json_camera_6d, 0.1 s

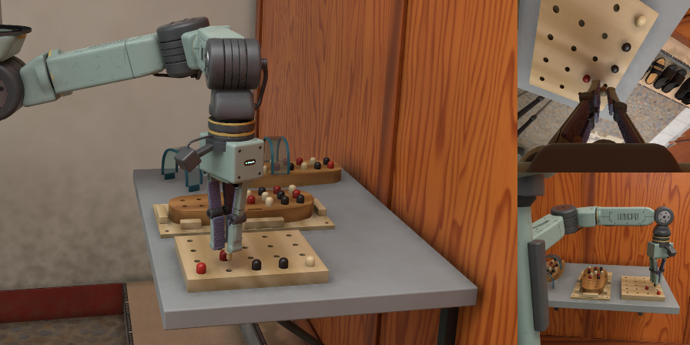R -41 92 1068, -3 96 28, 61 24 -75, 11. Camera 465, 3 -96 -29
{"arm": {"position": [-0.041, 0.092, 1.068], "rotation": [0.790, -0.154, 0.593, 0.613, 0.240, -0.753], "gripper": 0.011}}

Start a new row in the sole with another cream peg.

{"arm": {"position": [-0.044, 0.062, 1.092], "rotation": [0.762, -0.165, 0.626, 0.647, 0.233, -0.726], "gripper": 0.000}}
